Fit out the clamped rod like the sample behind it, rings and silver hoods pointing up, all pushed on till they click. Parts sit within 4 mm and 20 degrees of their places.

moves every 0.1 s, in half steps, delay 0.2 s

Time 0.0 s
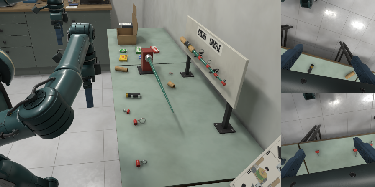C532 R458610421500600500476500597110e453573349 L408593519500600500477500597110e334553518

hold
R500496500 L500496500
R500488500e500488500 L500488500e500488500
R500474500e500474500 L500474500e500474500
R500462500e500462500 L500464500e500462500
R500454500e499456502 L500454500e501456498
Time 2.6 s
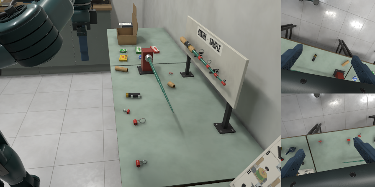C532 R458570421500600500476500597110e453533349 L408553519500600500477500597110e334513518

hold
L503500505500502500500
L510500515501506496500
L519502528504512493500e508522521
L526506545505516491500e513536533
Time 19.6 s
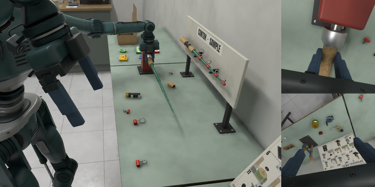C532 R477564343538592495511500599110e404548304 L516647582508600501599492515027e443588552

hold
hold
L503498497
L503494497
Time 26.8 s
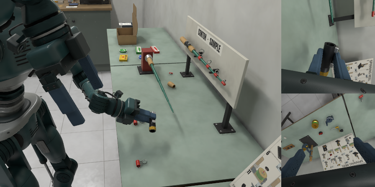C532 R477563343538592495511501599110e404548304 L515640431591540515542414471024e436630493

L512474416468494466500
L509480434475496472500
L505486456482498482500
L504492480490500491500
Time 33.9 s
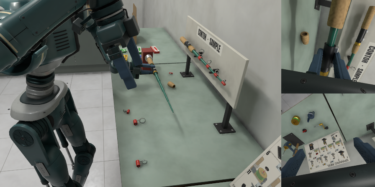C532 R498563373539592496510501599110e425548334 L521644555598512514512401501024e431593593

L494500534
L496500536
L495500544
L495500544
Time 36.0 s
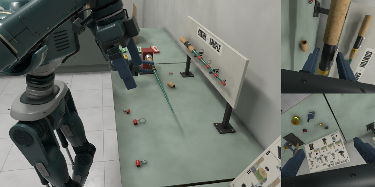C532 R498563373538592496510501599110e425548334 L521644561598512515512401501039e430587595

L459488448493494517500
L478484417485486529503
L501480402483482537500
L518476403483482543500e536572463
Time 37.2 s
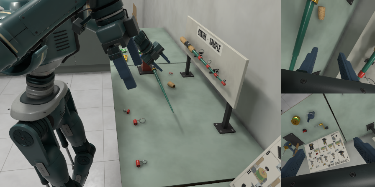C532 R498563373539592495510501599110e425548334 L536628529563576515571436529046e456601579

L529588556480484540500
L522596552485482544500
L516596546491482545500
L511588541493484544500
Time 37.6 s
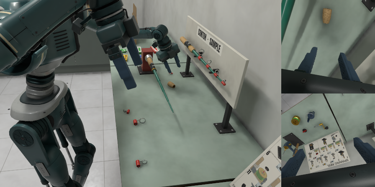C532 R498563373539592495510501599110e425548334 L548639537537593504583465543049e464601573

L508568531496488534500
L504546522499492525500
L501524511
L499508504501498502500
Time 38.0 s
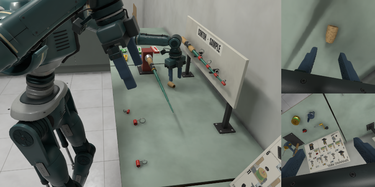C532 R498563373538592495510501599110e425548334 L551657546506600499584495554049e474601562

hold
hold
L499516502500500500497
L499534504500502500500
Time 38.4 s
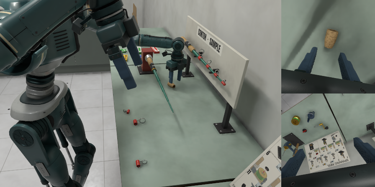C532 R498563373539592496510501599110e425548334 L551660547500600499583500555049e477601559

L497544503500502500494
L497542503500502500492
L498534501
L499522502
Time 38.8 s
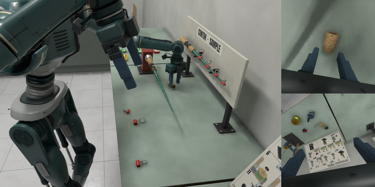C532 R498563373538592496510501599110e425548334 L550666548500600499584500555041e476602557

L499510502
hold
L500500500
L500500500500500500462
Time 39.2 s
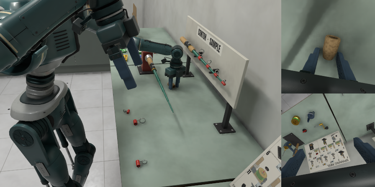C532 R498563373538592496510501599110e425548334 L550671548500600499584500554038e477603556

hold
hold
hold
hold
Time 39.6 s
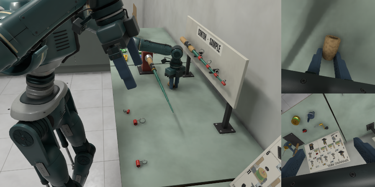C532 R498563373538592496510501599110e425548334 L550671548500600499584500554025e477603556

hold
L498472499501500498500
L494440498502502494500
L484416499502504486500
L474402497504506478500
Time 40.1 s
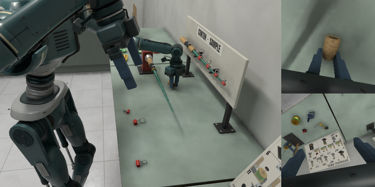C532 R498564373538592496510501599110e425548334 L550667548502600500584499554025e476603557

L471394485506508473500
L471394471505510470500
L475412443506510466500
L482436411508510465500
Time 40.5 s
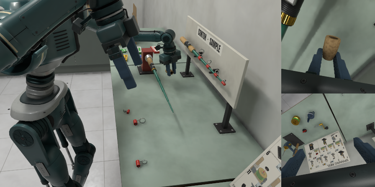C532 R498563373538592496510501599110e425548334 L544646545519598503585481549025e466601571

L491464389509510467500
L499484381508510471500
L502494378506508471500
L500496377506508471500
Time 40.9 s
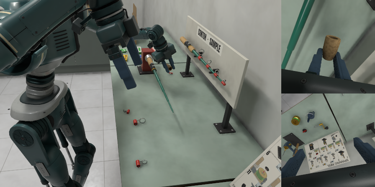C532 R498563373538592496510501599110e425548334 L541634526543590507581458540025e463602572

L500498379508508471500
L500496379510506472500
L500494379510506472500
L499496381510506472500
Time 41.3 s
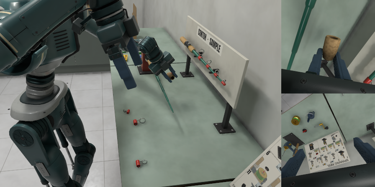C532 R498563373538592495510501599110e425548334 L541633499562578510572439533025e469610558

L500496379510506472500e526510410
L500494379510506472500
L500492379510506472500
L498494379512506472500
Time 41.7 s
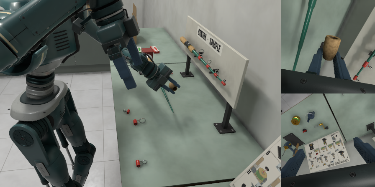C532 R498563373538592495510501599110e425548334 L541632473577562513558422525025e476614538

L497500380513506470500
L496510384513506470500
L497538410513504470500
L500568442513504470500
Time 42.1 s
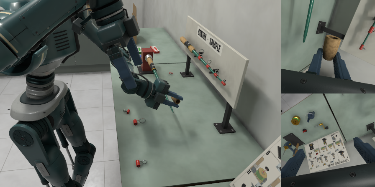C532 R498563373538592495510501599110e425548334 L541632446589542515540410515025e478614514

L499570483511504476500
L497550516506502487500e491510504
L498528522
L500512513500500500500
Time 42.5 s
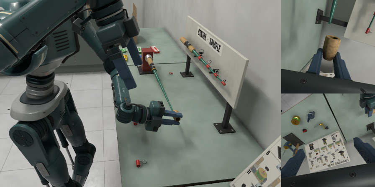C532 R498563373538592495510501599110e425548334 L541644436596522515522403505025e472615499

hold
hold
L498502514
L495502530
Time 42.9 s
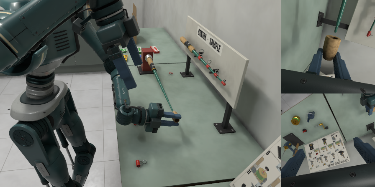C532 R498563373538592496510501599110e425548334 L541646438597521515521402505025e472615501

L494500550
L491500568
L488500586
L486500598
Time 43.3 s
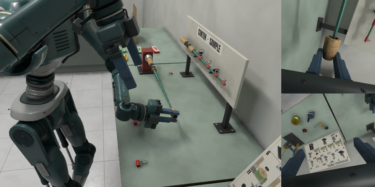C532 R498563373538592496510501599110e425548334 L540646447596522515521402505025e473617508

L486500604e499498604
L485500602e496490601
L485498602e490488599
L485500602e482484597
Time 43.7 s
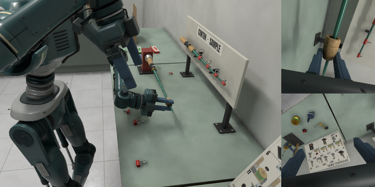C532 R498563373539592496510500599110e425548334 L536646468597522515521402505025e473618529

L487500602e479480594
L487500600e476474591
L485500594e474472582
L489500582
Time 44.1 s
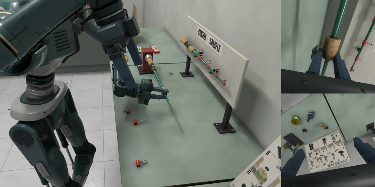C532 R498564373538592496510501599110e425548334 L533645490597521515521402505025e469615551

L493500560
L495500540
L495500530
L497500526
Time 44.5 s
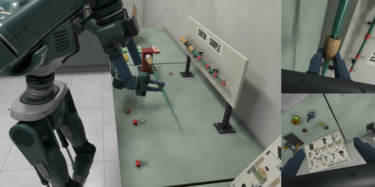C532 R498563373539592496510501599110e425548334 L530645506597521515521402505025e464609566

L497500516
hold
L500500500
hold
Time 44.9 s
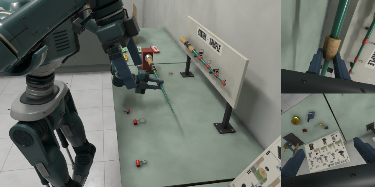C532 R498563373538592496510501599110e425548334 L530645510597521515521402505025e462607570

L499500504
L497500524
L494500548
L491500566
L488500576e473456550
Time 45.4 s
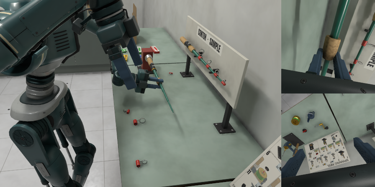C532 R498563373538592496510501599110e425548334 L529645514597521515521402505025e461606572

L487500580
L490500578502500499500
L491500568
L493498554
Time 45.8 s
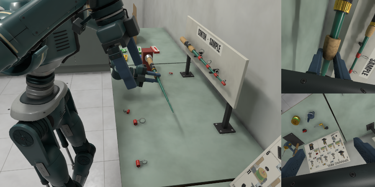C532 R498563373538592496510501599110e425548334 L527645530597521515520402505025e454597582

L495498540
L496500536500498500500
L494500548
L493500554
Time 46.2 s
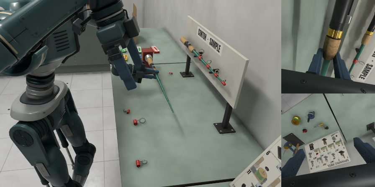C532 R498564373538592496510500599110e425548334 L526645538597521512520402505025e449591588

L494500557
hold
L494500557
hold
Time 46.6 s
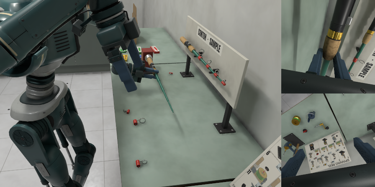C532 R498564372538592496510500599110e425548334 L525645538597521508521402506025e448589590

L495500553
L497500539
L500500523
L500500506
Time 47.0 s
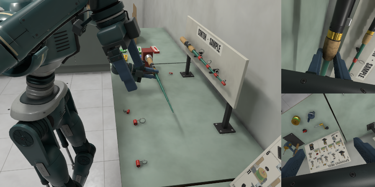C532 R498564372538592496510500599110e425548334 L525645539597521509521402506025e447589590

L501500496
L500500494
L500500494
hold
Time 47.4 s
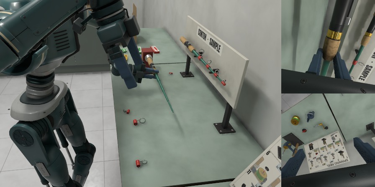C532 R498563374539592496510501600110e426548334 L525645539597521515520402505025e449592588

hold
L500500492500502500514
hold
hold
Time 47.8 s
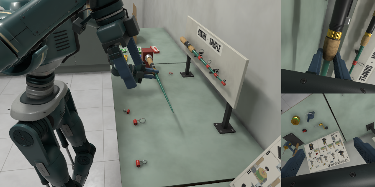C532 R498563374538592495510501599110e425548334 L525645539597520516520402504025e449592588

hold
L498498499
L476494495e499494504
L454492487499500504500
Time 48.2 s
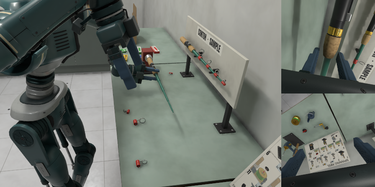C532 R498563373538592496510501599110e425548334 L526645537597520515520402504039e450593587

L450500458498500520500
L454512430500500537500
L465518413499502546500
L475522407498504549500e548530456
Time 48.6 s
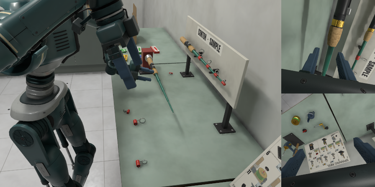C532 R498563373539592495510501599110e425548334 L517645531594531515530405505039e449592588

L477522406498504549500e557530446
L477520408498504549500
L475522407498504551500
L473522407497504553500
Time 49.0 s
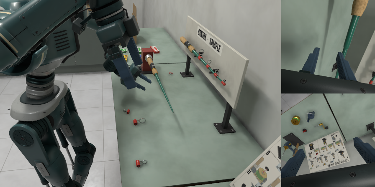C532 R498563373539592495510501599110e425548334 L511649511577562512562422505039e459599579

L471520406496504551500
L471516406496506551500
L471516406496506551500
L471516406494506550500e537514417
